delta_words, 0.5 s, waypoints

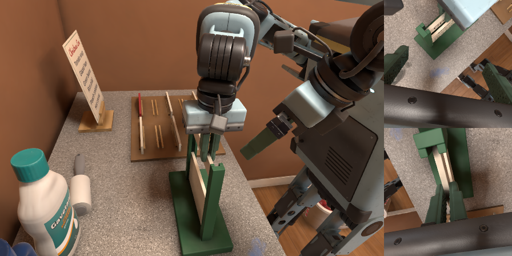R 56 327 390, 0 100 1, -98 0 -20, 7. L 144 226 327, -34 88 32, 68 -1 73, 110. Base. Camera 550, 4 56 83, 100 -7 0

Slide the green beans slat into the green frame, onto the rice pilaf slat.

R right 2 down 68 tipaway 0 close 7 L right 1 up 1 tipaway 0 B500500500
